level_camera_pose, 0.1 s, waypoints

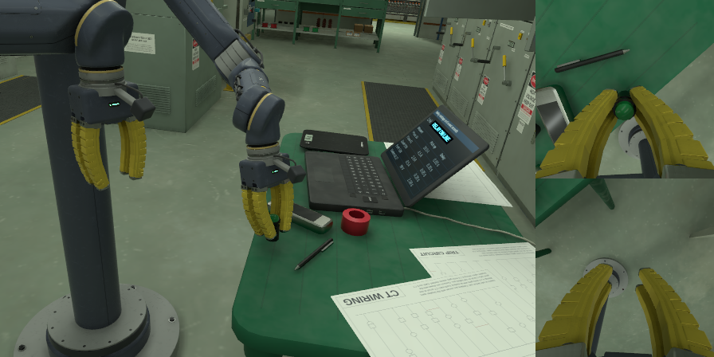R -228 334 651, 5 100 -5, -70 0 -72, 38. L 46 480 747, 18 96 -19, -72 0 -69, 16. Camera 1245, 3 44 90, 100 -7 0
R443583413505600495430500428038 L511620437518596481428500431016

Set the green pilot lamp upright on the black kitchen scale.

R443583413506600495431500427037 L513617441518597481427500431001
